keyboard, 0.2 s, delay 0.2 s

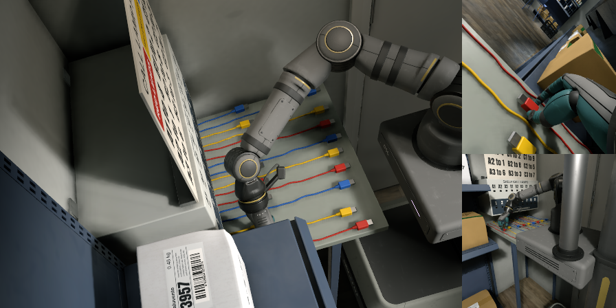R -78 1029 401, 0 100 0, 25 0 -97, 3, tips 13 28 104, 13 51 105, 5 37 57. Base. Camera 1883, -14 84 53, 99 17 0

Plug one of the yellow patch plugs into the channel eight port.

> d31 r3 w8 x3
